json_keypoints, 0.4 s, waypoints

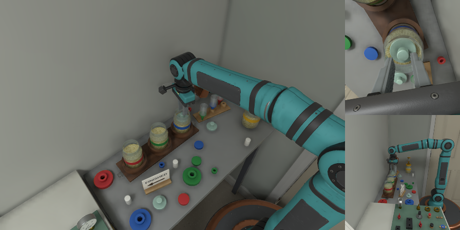R 599 -114 932, 0 0 -100, 93 -36 0, 27. Camera 194 389 1595, 46 -50 -73, -75 -67 -2
{"arm": {"points": [598.7, -113.8, 1052.5, 576.4, -105.4, 932.5, 620.6, -122.7, 932.4]}}

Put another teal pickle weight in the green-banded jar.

{"arm": {"points": [544.1, -154.8, 1048.4, 524.7, -140.9, 928.4, 563.0, -168.9, 928.3]}}
